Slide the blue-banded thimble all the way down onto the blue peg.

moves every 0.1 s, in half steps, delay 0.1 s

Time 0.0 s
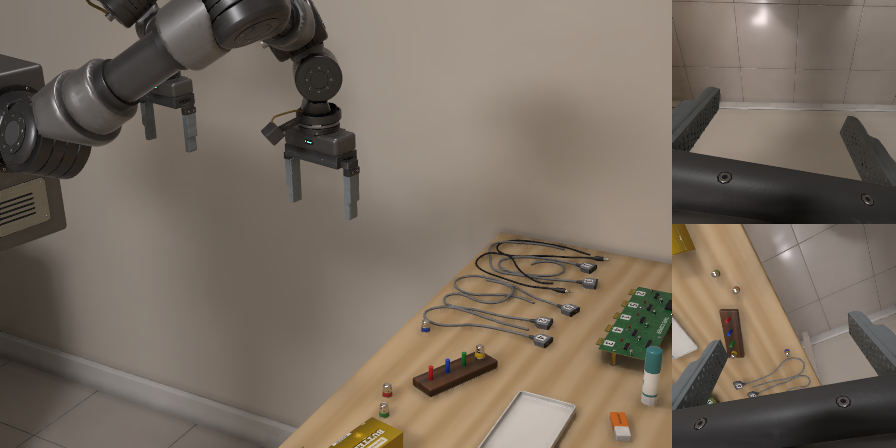C523 R486646606500600500426500567110e465553552 L413644687500600500426500568110e356542699

hold
R500502500 L500502500
R500510500e500512500 L500510500e500512500
R500522500e500524500 L500524500e500524500
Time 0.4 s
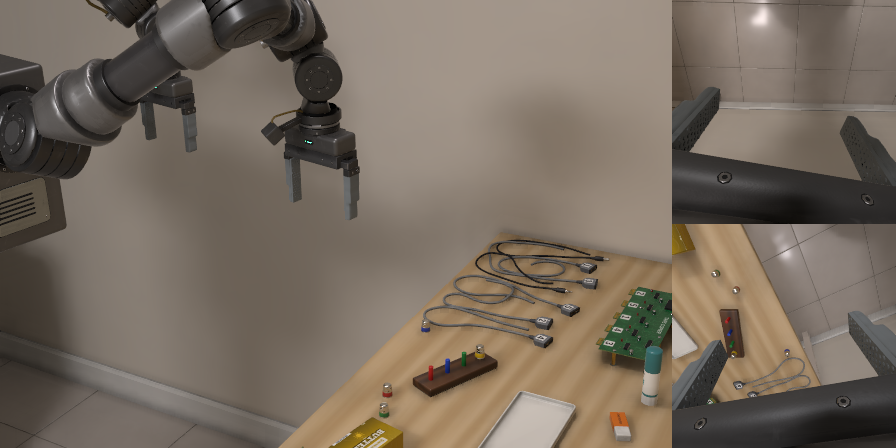C523 R486646606500600500426500567110e465553552 L413644687500600500426500568110e356542699

R498536500e500536500 L498536500e498536500
R500544500e500542500 L500544500e500542500
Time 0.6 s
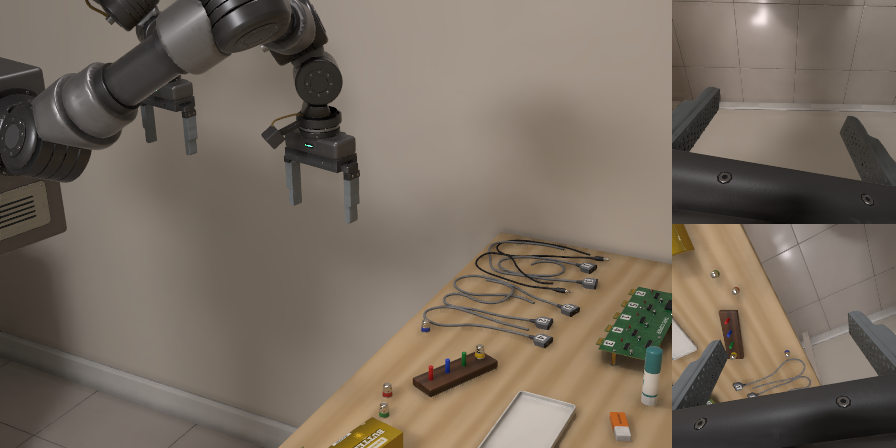C523 R486648606500600500426500567110e465555552 L413646687500600500426500568110e356544699

R500554500e504550502 L500554500e504550502
R500554500e504550502 L500554500e504550502
